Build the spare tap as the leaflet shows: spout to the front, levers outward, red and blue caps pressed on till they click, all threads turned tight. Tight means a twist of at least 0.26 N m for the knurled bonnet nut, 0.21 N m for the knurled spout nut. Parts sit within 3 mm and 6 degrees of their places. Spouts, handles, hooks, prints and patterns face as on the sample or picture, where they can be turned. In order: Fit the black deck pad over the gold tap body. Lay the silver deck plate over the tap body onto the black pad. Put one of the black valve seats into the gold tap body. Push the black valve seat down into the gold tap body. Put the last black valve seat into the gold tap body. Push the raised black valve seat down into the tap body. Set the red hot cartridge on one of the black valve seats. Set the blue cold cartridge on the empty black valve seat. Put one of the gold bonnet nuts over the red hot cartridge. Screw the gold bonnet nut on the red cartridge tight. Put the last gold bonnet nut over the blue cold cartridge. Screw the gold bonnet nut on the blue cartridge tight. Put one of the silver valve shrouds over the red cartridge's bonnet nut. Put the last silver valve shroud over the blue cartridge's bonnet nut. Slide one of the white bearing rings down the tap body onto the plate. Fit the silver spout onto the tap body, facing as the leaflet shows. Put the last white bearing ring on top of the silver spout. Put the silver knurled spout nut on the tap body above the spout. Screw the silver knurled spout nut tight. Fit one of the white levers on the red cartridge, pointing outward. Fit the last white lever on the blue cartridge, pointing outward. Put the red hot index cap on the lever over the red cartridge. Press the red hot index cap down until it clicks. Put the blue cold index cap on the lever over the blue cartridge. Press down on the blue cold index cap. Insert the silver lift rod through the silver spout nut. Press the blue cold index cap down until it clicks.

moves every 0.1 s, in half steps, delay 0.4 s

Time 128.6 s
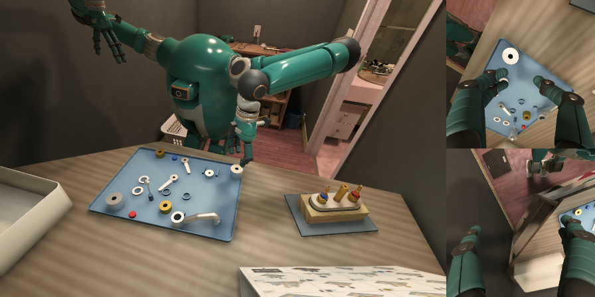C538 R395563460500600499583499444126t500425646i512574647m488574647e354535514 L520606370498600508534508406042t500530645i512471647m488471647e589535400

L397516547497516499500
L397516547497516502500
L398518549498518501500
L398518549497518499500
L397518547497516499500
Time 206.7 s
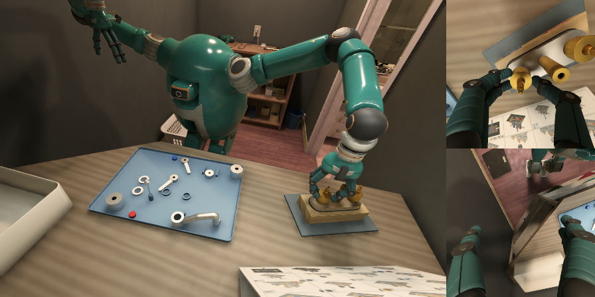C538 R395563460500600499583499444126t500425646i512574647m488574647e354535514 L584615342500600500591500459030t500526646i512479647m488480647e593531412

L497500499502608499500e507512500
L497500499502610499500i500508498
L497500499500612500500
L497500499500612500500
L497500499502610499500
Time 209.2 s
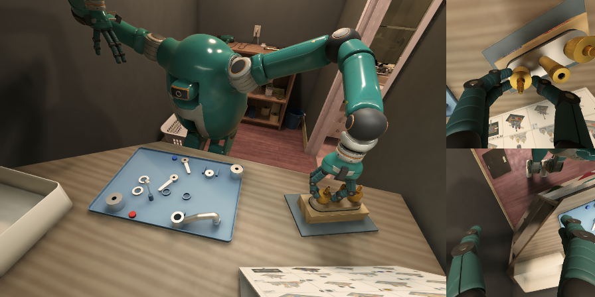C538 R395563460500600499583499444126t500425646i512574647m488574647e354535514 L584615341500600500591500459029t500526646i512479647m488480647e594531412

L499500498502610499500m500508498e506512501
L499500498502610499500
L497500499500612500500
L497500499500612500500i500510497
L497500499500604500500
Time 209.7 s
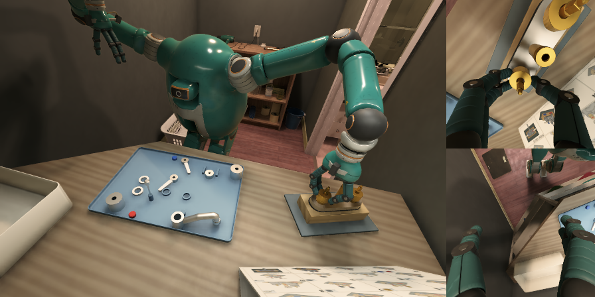C538 R395563460500600499583499444126t500425646i512574647m488574647e354535514 L584615341500600500545500411027t500523645i512479647m488480647e594532412

L499500498500564500500
L499500498500524500500
hold
hold
L499500498500494500500t500493498i500508498m500507498
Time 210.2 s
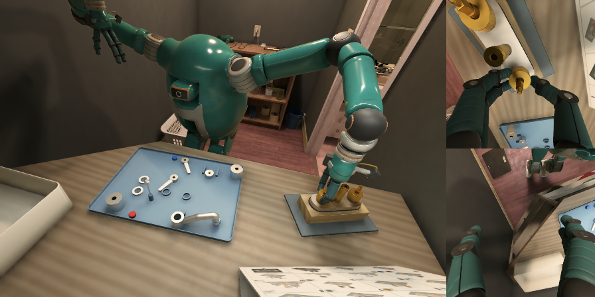C538 R395562460500600499583499444126t500425646i512574647m488574647e354535514 L584615342500600500447500415027t500522645i512478647m488480647e595534412

L499500498500484500500t500498499i500503499m500502499
L499500498500454500500t500501500i500499500m500499500e503504501
L499500498498422501500t500502500i500498500m500498500
L499500498498406501500t500503500i500497500m500497500
L500500500500402500500t500504500i500497500m500497500
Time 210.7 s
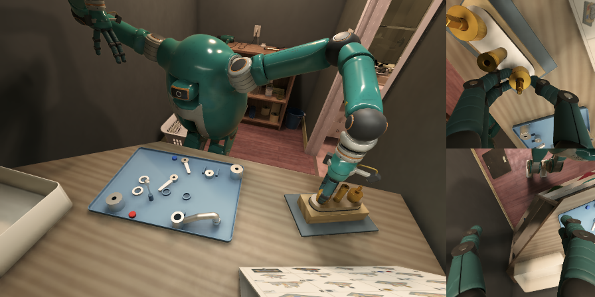C538 R395563460500600499583499444126t500425646i512574647m488574647e354535514 L584615342500600500440500420027t500523645i512478647m488479647e595534412

L502500499500402500500t500502500
L502500499498404501500m500498500e500498500
L501500502498404501500
L501500502500408500500t500496500i500506499m500506499
L501500502500434500500t500495500i500507499
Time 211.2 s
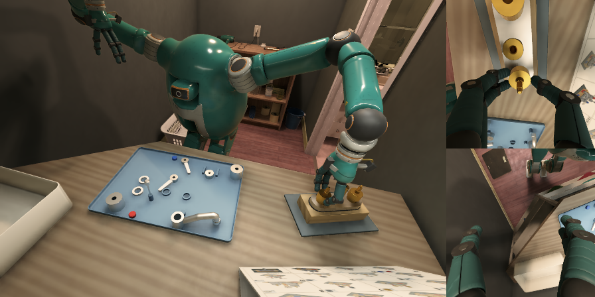C538 R395563460500600499583499444126t500425646i512574647m488574647e354535514 L584615341500600500503500400034t500526646i512475647m488476647e595533412

L500500500500464500500t500495500m500506500
L500500500500482500500t500500499i500501500m500505500
Lt500497499i500502499m500501499
L500500500500512500500t500493498i500505499m500504499
L500500500500534500500t500489497i500508498m500506498
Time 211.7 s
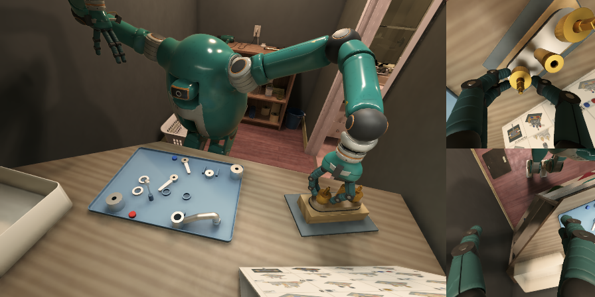C538 R395563460500600499583499444126t500425646i512574647m488574647e354535514 L584615341500600500575500434030t500525646i512477647m488478647e594532412

L500500500500562500500t500489497m500507498
L500500500500584500500t500489497i500509498e506510501
L500500500502594499500
L500500500502596499500m500507498
L498500501502596499500i500509497
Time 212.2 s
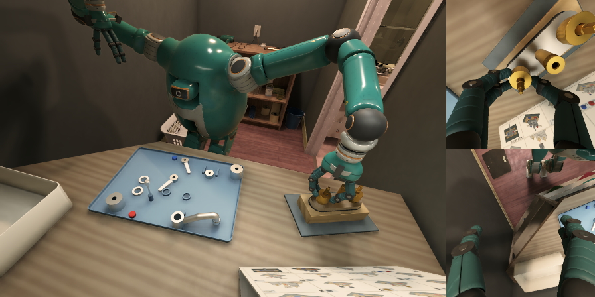C538 R395563459500600499583499444126t500425646i512574647m488574647e354535514 L584615341500600500573500431028t500524645i512478647m488480647e594531412

L498500501500598500500
L499500498500598500500e507510503
L499500498500590500500
L500500500500556500500
L502500499500522500500
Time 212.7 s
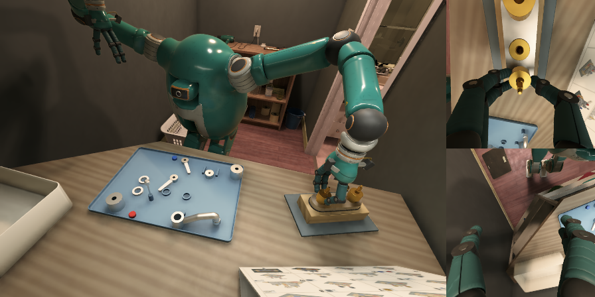C538 R395563460500600499583499444126t500425646i512574647m488574647e354535514 L584615341500600500496501400027t500523645i512478647m488480647e595533412

hold
hold
L502500496499496498500t500493498i500509498m500505499
L502500496499484498500t500498499i500503499m500502499
L503500498500448500500t500501500i500499500m500499500
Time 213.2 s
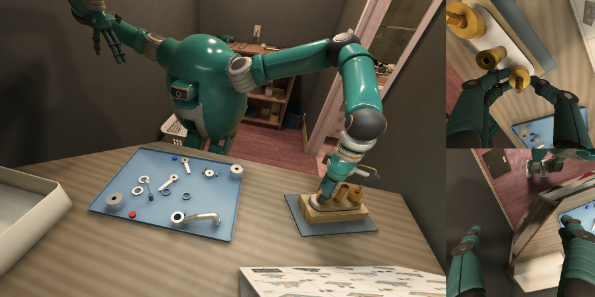C538 R395563460501600499583499444126t500425646i512574647m488574647e354535514 L583615342500600500439500421027t500522645i512477647m488481647e596534412

L503500498498410501500t500502500i500498500m500498500
L503500498498392501500t500503500i500496500m500497500
L502500499498390501500e499498498
L500500500500390500500t500502500i500499500
L500500500500388500500m500498500
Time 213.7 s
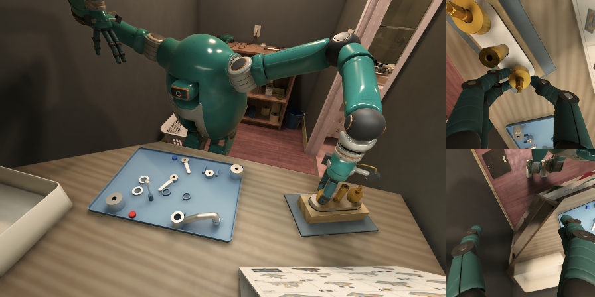C538 R395563460501600499583499444126t500425646i512574647m488574647e354535514 L583615342500600500454500411029t500523645i512476647m488479647e595534412

L500500500498388501500m500498500
L501500502498396501500t500496500i500505500m500505500
L501500502500426500500t500495500i500506500e500500500
L500500500500460500500t500498500i500506500
L500500500500480500500t500501500i500506500m500506500
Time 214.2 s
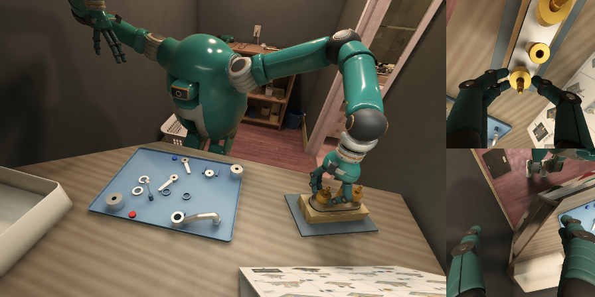C538 R395563460500600499583499444126t500425646i512574647m488574647e354535514 L584615341500600500552500415035t500527646i512473647m488476647e594532411

L500500500500490500500t500493498i500505498m500505498
L500500500t500480493i500513495m500514495
L502500499500502500500t500469486i500521491m500522490
L500502500500504500500t500466483i500524490m500525489
L500504500500504500500
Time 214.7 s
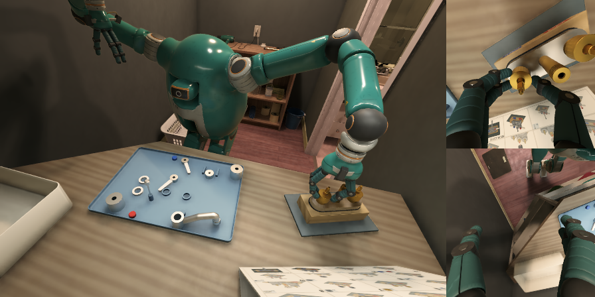C538 R395563459500600499583499444126t500425646i512574647m488574647e354535514 L584615341500600500591500458029t500526646i512478647m488480647e594531412

L500506500500506500500t500468484
L498508501500512500500m500525489
L498508501500526500500
L498508501502542499500
L498508501502550499500
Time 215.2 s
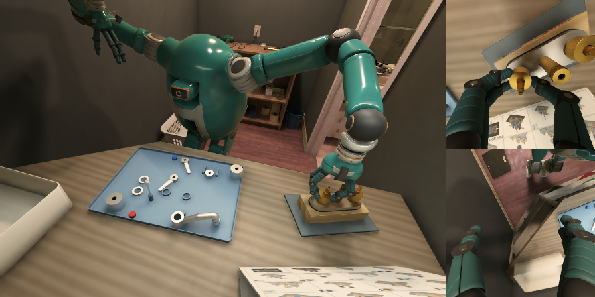C538 R395563460500600499583499444126t500425646i512574647m488574647e354535514 L584615341500600500591500458025t500522645i512480646m488481646e594531411

L500508500502554499500
L500508500500554500500
L500508500500554500500
L500506500502554499500
L500506500502552499500
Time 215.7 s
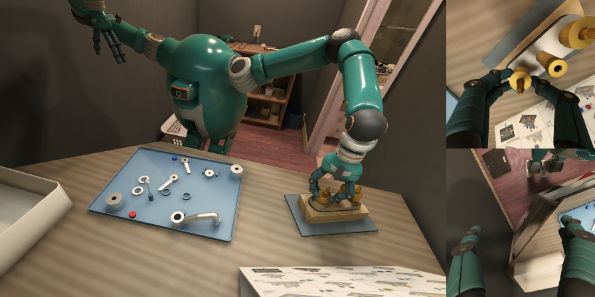C538 R395563460501600499583499444126t500425646i512574647m488574647e354535514 L584616341500600500576500436025t500522645i512480646m488482646e594532411

L500506500500534500500
Li500527489m500522491
L504506502499506498500
hold
hold
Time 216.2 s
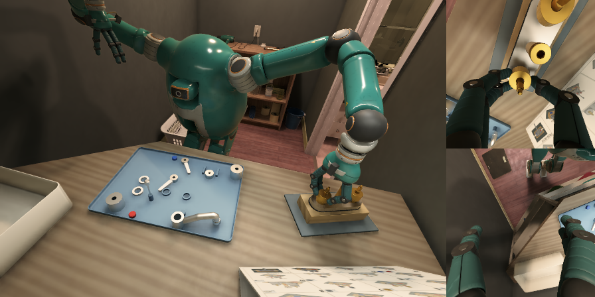C538 R395563460501600499583499444126t500425646i512574647m488574647e354535514 L583616341499600500540500408024t500522645i512478646m488483646e594532411

L503506501502520499500e504508500
L503506501502538499500
L503506501499546498500
L504506500499546498500i500529488m500518492
L506506501501546497500
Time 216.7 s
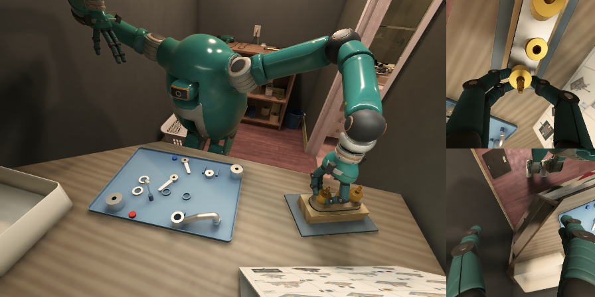C538 R395563460501600499583499444126t500425646i512574647m488574647e354535514 L583616341499600500535500406023t500522645i512478646m488484645e594532411

L510504501501544497500t500472486i500532487m500512495
L513504499499528498500i500533486m500508496
Lm500505498
hold
L515504497499504498500
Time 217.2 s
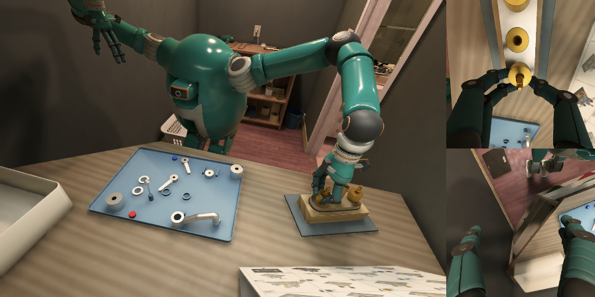C538 R395563460501600499583499444126t500425646i512574647m488574647e354535514 L581616341500600501498501400018t500519644i512476646m488492643e595533411

hold
L515502497
Lt500479490i500527490m500503498
Lt500493498i500510498m500501500
L515500497t500501500i500499500m500499500
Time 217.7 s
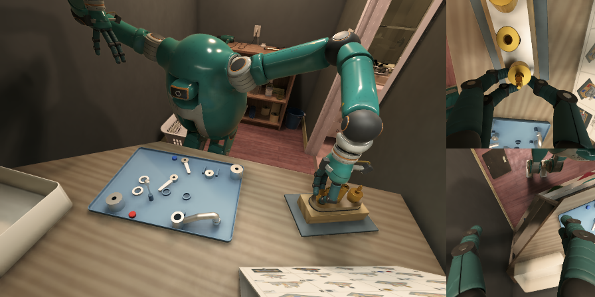C538 R395563460501600499583499444126t500425646i512574647m488574647e354535514 L581616341500600501488501401017t500518644i512476646m488493643e595534411

Lt500502500i500499500m500498500
Lt500503500i500498500m500497500
Lt500504500i500498500m500496500
Lt500506500i500497499m500484502
Lt500505501i500497500m500479503
Li500498500m500477504
Lt500502501i500501500m500481502
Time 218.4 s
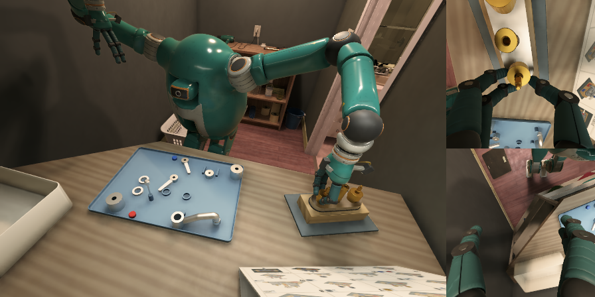C538 R395563460501600499583499444126t500425646i512574647m488574647e354535514 L581616341500600501486501401023t500521644i512472647m488491643e595533411

Li500504500m500496501
Lm500504500
Lm500507500
hold
hold
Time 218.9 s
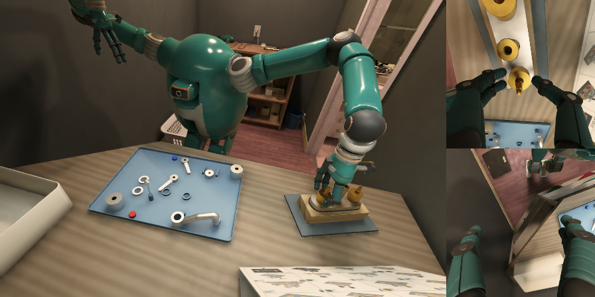C538 R395562459500600499583499444126t500425646i512574647m488574647e354535514 L583616341500600500486500401042t500527645i512469647m488467647e595533411

L500480500
L500456500t500505500i500496500m500496500
L498434501t500507500i500493500m500493500e504496517
L491424501i500494500m500494500e504498514
L460438500t500504500
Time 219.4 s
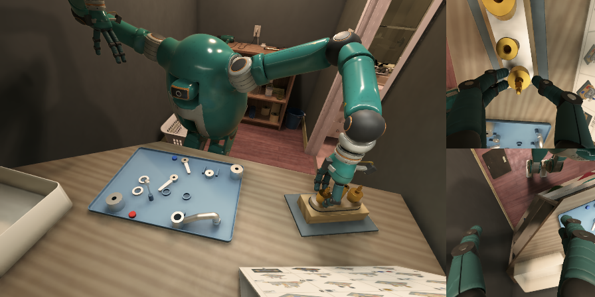C538 R395563460500600499583499444126t500425646i512574647m488574647e354535514 L583615341500600500486500401038t500528645i512473647m488473647e595533411

L425462501
L400488500501498502500
L395502499
L393508500
L394508501500498500500
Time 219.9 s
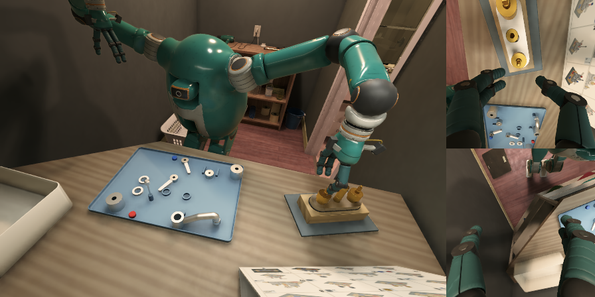C538 R395562460500600499583499444126t500425646i512574647m488574647e354535514 L577599341500600500486500401051t500534645i512467647m488467647e595532414

L393508500
L393508500
L393508500
L393508500499498503500
L393508500
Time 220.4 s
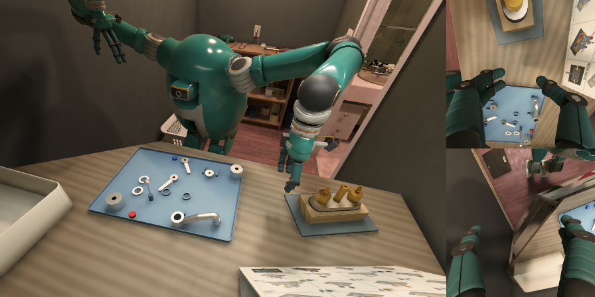C538 R395563460500600499583499444126t500425646i512574647m488574647e354535514 L549599341501600500487500401051t500535645i512467647m488467647e592535404

L394508501500498500500e445538433
L394508501500498500500e435532435
L393508500
L395508499501498502500
L393506500
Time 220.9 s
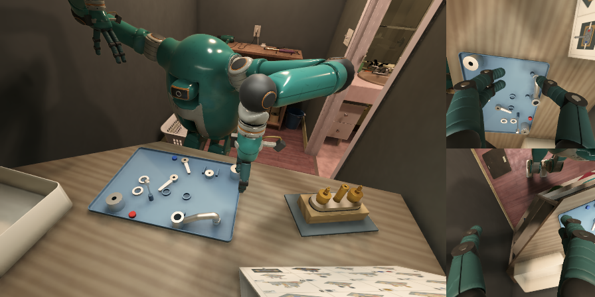C538 R395563460500600499583499444126t500425646i512574647m488574647e354535514 L519601342500600500488500401051t500535645i512467647m488467647e582545387

L394508501500498500500
L394508501
L394508501
L393508500498498501500
L395508499
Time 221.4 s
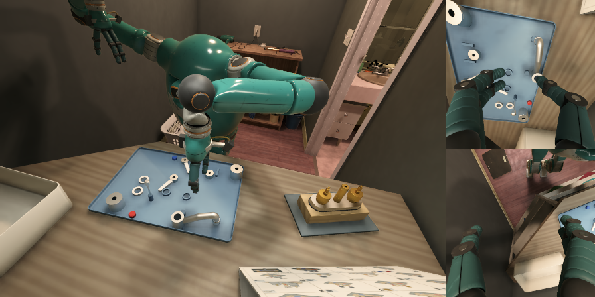C538 R395562459500600499583499444126t500425646i512574647m488574647e354535513 L490603342500600501490501401051t500535645i512467647m488467647e562554370

L396508500
L394506501501498502500
L394508501
L396510500
L403516500498498501500
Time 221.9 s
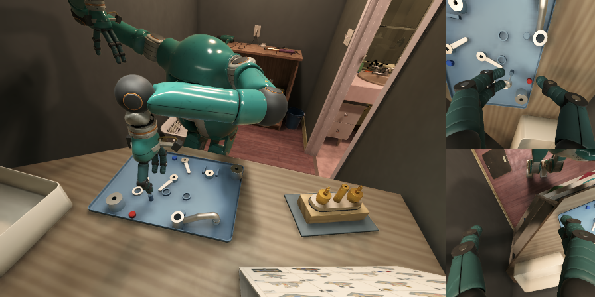C538 R395563459500600499583499444126t500425646i512574647m488574647e354535513 L461605342501600500491500400051t500535645i512467647m488467647e535559362

L432536501
L464556499
L487554499
L497540499
L498520501
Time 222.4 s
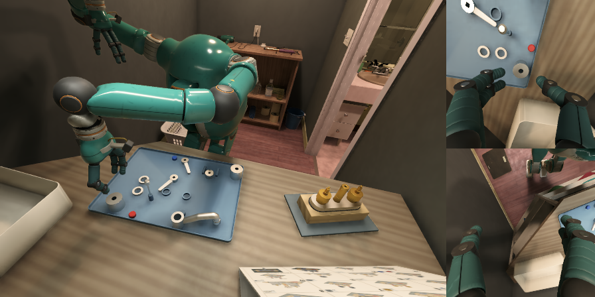C538 R395563460500600499583499444126t500425646i512574647m488574647e354535513 L433609343500600501493501400051t500535645i512467647m488467647e506561364

L500508500
hold
hold
hold
hold
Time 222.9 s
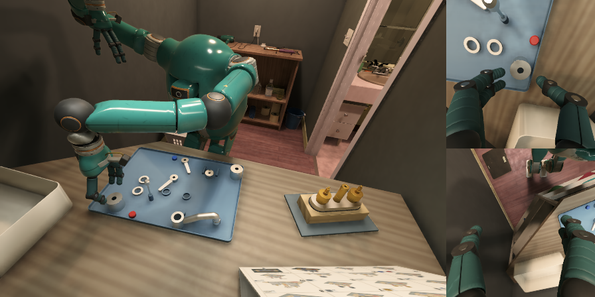C538 R395563459500600499583499444126t500425646i512574647m488574647e354535513 L430619342500600500493500400051t500535645i512467647m488467647e502566365

L501514502
L503530501
L502538499
L500538500
L500532500
L500522500
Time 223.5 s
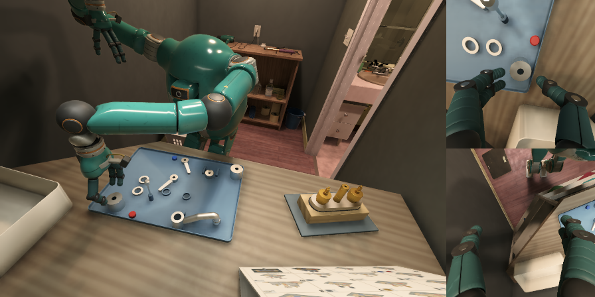C538 R395563460500600499583499444126t500425646i512574647m488574647e354535514 L431622342500600500493500400051t500535645i512467647m488467647e502567365

L502510499
hold
L500500500
Lt500496500i500504500m500504500
Lt500495500i500505500m500505500
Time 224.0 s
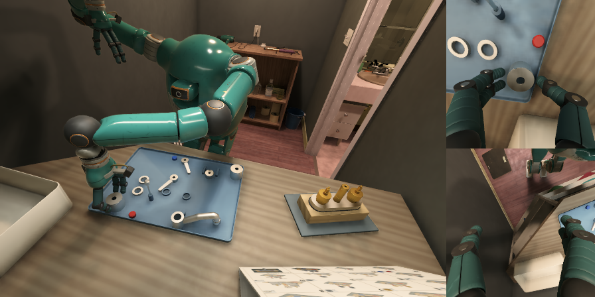C538 R395563460500600499583499444126t500425646i512574647m488574647e354535513 L431630342500600500493500400051t500535645i512467647m488467647e502571365

Li500505500m500505500
Lt500495500i500505500m500505500
Lt500495500i500505500m500505500
Lt500495500i500505500m500505500
Lt500501500i500501500m500505500
Lt500497499i500503499m500502499
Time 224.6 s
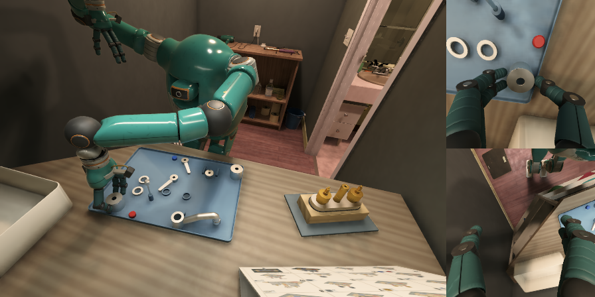C538 R395563460500600499583499444126t500425646i512574647m488574647e354535513 L431630342500600500493500400043t500531645i512470647m488470647e502572365

Lt500492498i500506498m500504498
Lt500487497i500508498m500506498
Li500508498m500507498
L500496500i500509498m500508498
L500490500
L500480500t500489497
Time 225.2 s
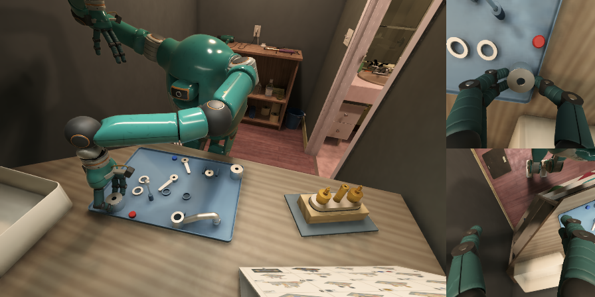C538 R395563460501600499583499444126t500425646i512574647m488574647e354536513 L431630342500600500493500400038t500529645i512473647m488475646e502571365

L500474500
L500474500
L500480500
L500488500
hold
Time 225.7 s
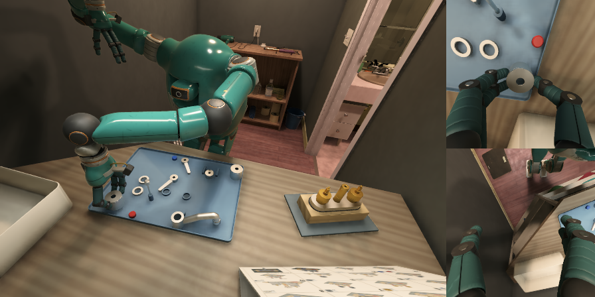C538 R395563459500600499583499444126t500425646i512574647m488574647e354536513 L431627342500600500493500400036t500527645i512473647m488475646e502570365

hold
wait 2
L500480500
L500456500
L500432500
L506420501
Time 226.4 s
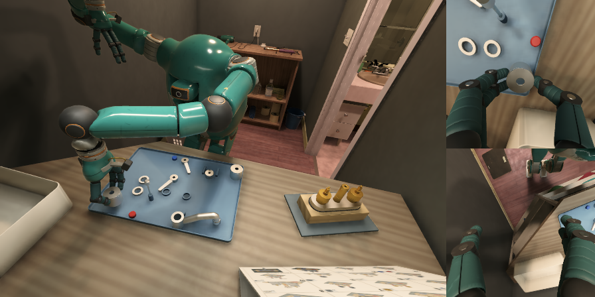C538 R395563459500600499583499444126t500425646i512574647m488574647e354535513 L431623342500600500493500400036t500527645i512473647m488475646e502568365

L532424501
L562440501500498500500
L588464500500496500500
L603484501
L608494502501498497500e607490493
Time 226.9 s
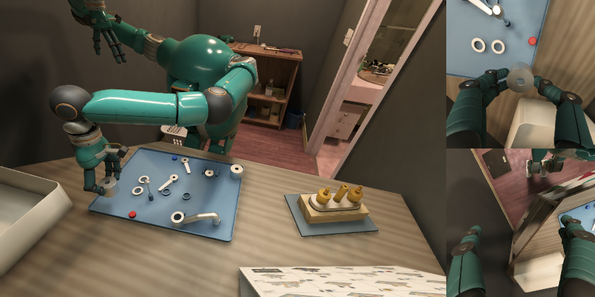C538 R395563460500600499583499444126t500425646i512574647m488574647e354535513 L431610342500600500493500400036t500527645i512473647m488475646e502561365

L606494503502496499500
L605494501
L607494500502498499500
L605492501501498497500
L605492501499496498500
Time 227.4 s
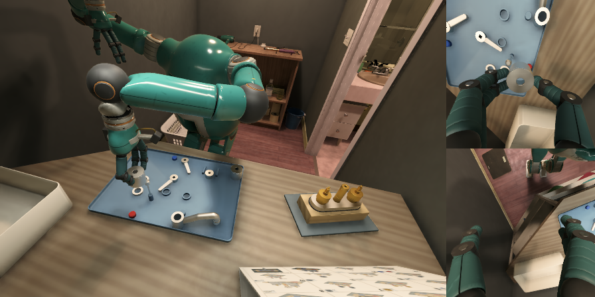C538 R395563459501600499583499444126t500425646i512574647m488574647e354535514 L455601343500600500496500400036t500527645i512473647m488475646e526557362

L605494501
L607494500502498499500
L608492502502496499500
L605492501
L605494501501498497500
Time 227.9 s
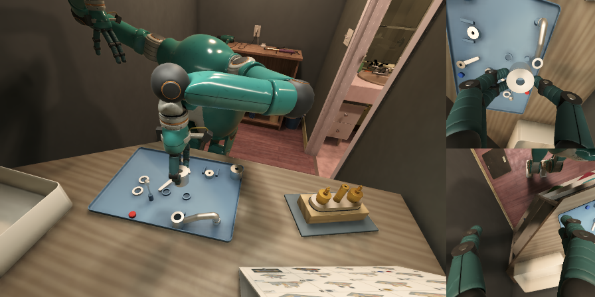C538 R395563459501600499583499444126t500425646i512574647m488574647e354535514 L484599343500600500499500400036t500527645i512473647m488475646e554554367

L605494501501498497500
L608492502500498500500
L608492502500496500500
L608492502
L605494501502498499500
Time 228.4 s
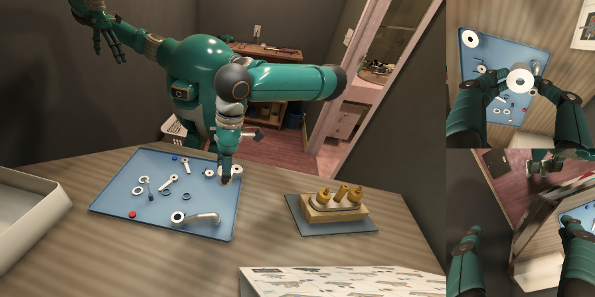C538 R395563460501600499583499444126t500425646i512574647m488574647e354535514 L513597343501600500501500400036t500527645i512474647m488475646e577547381

L605492501501496497500e528472563
L605492501e525478558
L607492500500498500500e520482554
L608494502500496500500
L606494503
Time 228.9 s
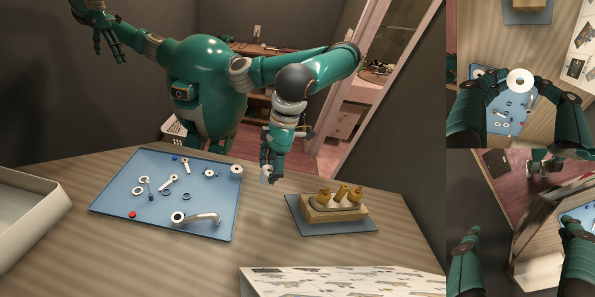C538 R395563460501600499583499444126t500425646i512574647m488574647e354535514 L542596344501600500504500400036t500527645i512474647m488475646e590537401

L605492501499498498500
L605494501501498497500
L605492501501496497500
L605492501e506504510
L599496503500498500500e506508506
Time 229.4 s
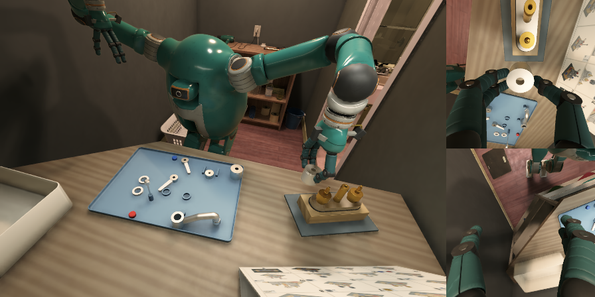C538 R395563460501600499583499444126t500425646i512574647m488574647e354535514 L572594344501600500507500400036t500527645i512474647m488475646e595532415

L582508502500498500500e503508498
L562518501501498497500
L535524499
L514524500
L503514501
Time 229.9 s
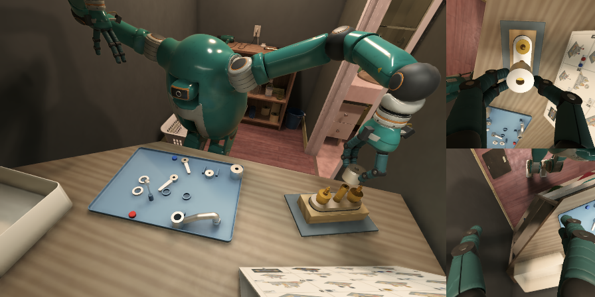C538 R395563460501600499583499444126t500425646i512574647m488574647e354535514 L600592344501600500509500400036t500527645i512474647m488475646e597531419

hold
hold
hold
hold
hold
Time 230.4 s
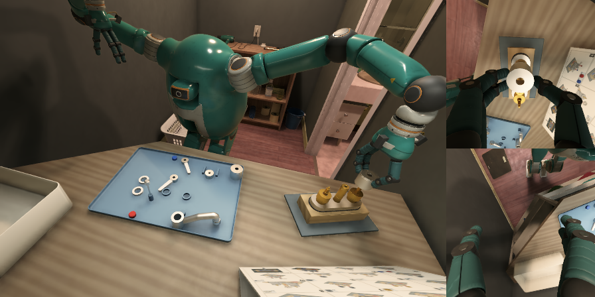C538 R395563459501600499583499444126t500425646i512574647m488574647e354535514 L609597344502600500510500401036t500527645i512474647m488475646e597532418

hold
L499508498501498502500
L499516498502498503500
L499524498502500503500
L499526498
L499526498
L500528500
L500528500
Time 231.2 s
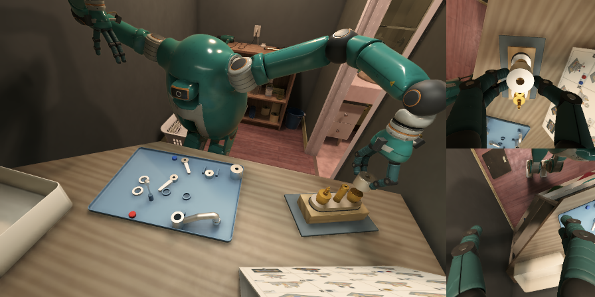C538 R395563459500600499583499444126t500425646i512574647m488574647e354535514 L609600344501600501511501401036t500527645i512474647m488475646e597533417

L500526500
L500526500
L500526500
L501522502
L500518500
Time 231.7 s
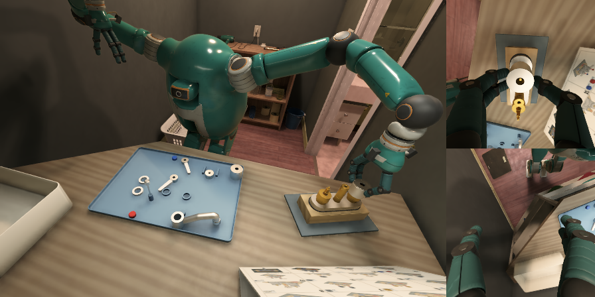C538 R395563460500600499583499444126t500425646i512574647m488574647e354535514 L609607344500600502511502401036t500527645i512474647m488475646e597534416

L500514500
L500510500
L500504500
hold
hold
